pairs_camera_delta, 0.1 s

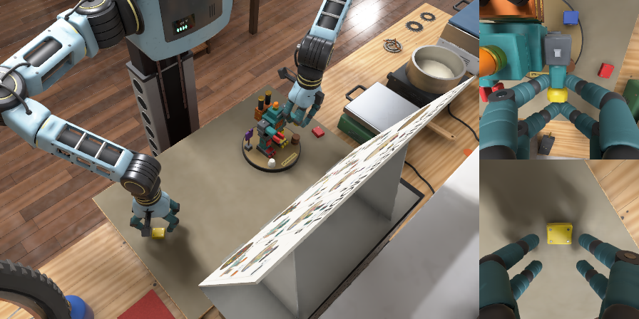R -207 159 973, -2 58 82, -100 2 -4, 44, tips 19 -30 131, 19 30 131, -19 30 131, -19 -30 131. L 162 -109 1042, -4 60 80, 71 -55 45, 13, tips 19 13 130, 19 -16 131, -19 -4 128, -19 7 128. Base. Camera 1796, 2 -58 -81

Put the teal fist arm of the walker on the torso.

R: position x=+0 y=+0 z=+0 grip=+1 thumb thumb_x=+0 thumb_y=+0 thumb_z=+0 index index_x=+0 index_y=+0 index_z=+0 middle middle_x=+0 middle_y=+1 middle_z=+0 ring ring_x=+0 ring_y=+0 ring_z=+0 | L: position x=+0 y=+0 z=+1 rotation rx=-0.1 ry=+0.1 rz=+0.0 grip=+6 thumb thumb_x=+0 thumb_y=+4 thumb_z=+0 index index_x=+0 index_y=-4 index_z=+0 middle middle_x=+0 middle_y=-4 middle_z=+0 ring ring_x=+0 ring_y=+4 ring_z=+0 | base forward=+0 left=+0 turn_left=+0.0
